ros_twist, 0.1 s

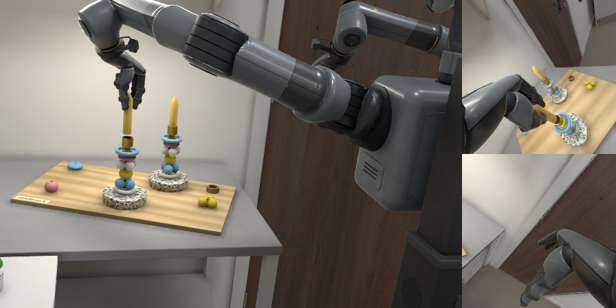R 498 86 1091, 0 0 -100, 100 0 0, 96, tips 17 -13 122, 29 106 123, 6 107 125, -18 107 121. L 408 601 1067, -1 -1 -100, -79 61 0, 11, tips 16 -31 123, 24 -58 125, 6 -61 125, -14 -42 56. Base. Camera -884 686 1382, 92 -25 -31, -22 -97 11

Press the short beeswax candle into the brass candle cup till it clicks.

right_twist: {linear: {x: 0.000, y: 0.000, z: 0.000}, angular: {x: 0.00, y: 0.00, z: 0.00}}
right_gripper: {position: 0.096}
right_thumb: {thumb_x: 0.000, thumb_y: 0.000, thumb_z: 0.000}
right_index: {index_x: 0.000, index_y: 0.000, index_z: 0.000}
right_middle: {middle_x: 0.000, middle_y: 0.000, middle_z: 0.000}
right_ring: {ring_x: 0.000, ring_y: 0.000, ring_z: 0.000}
left_twist: {linear: {x: -0.002, y: -0.004, z: -0.001}, angular: {x: 0.00, y: 0.00, z: 0.00}}
left_gripper: {position: 0.000}
left_thumb: {thumb_x: 0.000, thumb_y: 0.000, thumb_z: 0.000}
left_index: {index_x: 0.000, index_y: 0.000, index_z: 0.000}
left_middle: {middle_x: 0.000, middle_y: 0.000, middle_z: 0.000}
left_ring: {ring_x: 0.000, ring_y: 0.000, ring_z: 0.000}
cmd_vel: {linear: {x: 0.000, y: 0.000}, angular: {z: 0.00}}
